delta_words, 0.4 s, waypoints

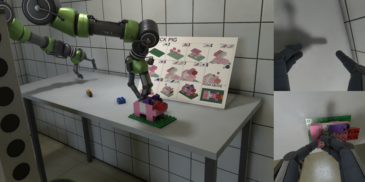R -3 309 897, 7 100 -4, 73 -8 -68, 4, tips 0 -11 144, 12 10 146, -12 9 146. L -311 336 1455, 31 87 39, 86 -43 28, 80, tips 0 49 145, 12 -47 146, -12 -48 147. Base. Camera 1138, -2 31 95, 100 6 0

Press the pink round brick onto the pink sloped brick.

R up 11 away 1 tipaway 0 open 11t500492500i500507500m500508500 L right 0 tipaway 0 open 1t500500500i500500500m500500500
